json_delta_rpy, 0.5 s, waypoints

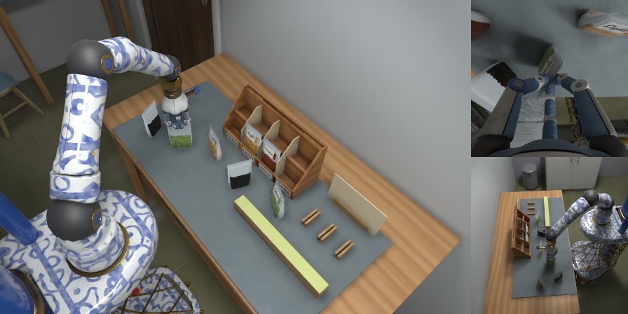R 504 256 136, 1 1 -100, -58 -81 -1, 0, tips 0 -8 147, 6 5 147, -6 5 146. Base. Camera 65 -529 1078, 41 45 -79, 74 -67 0

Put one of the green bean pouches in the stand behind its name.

{"arm": {"position": {"x": -0.8, "y": -1.4, "z": 23.8}, "rotation": {"roll": 0.0, "pitch": 0.0, "yaw": 6.7}, "thumb": {"thumb_x": 0.0, "thumb_y": 12.5, "thumb_z": -6.6}, "index": {"index_x": -13.4, "index_y": -9.6, "index_z": -8.7}, "middle": {"middle_x": 13.0, "middle_y": -8.0, "middle_z": -9.0}}, "base": {"forward": -0.1, "left": -0.1, "turn_left": 0.0}}
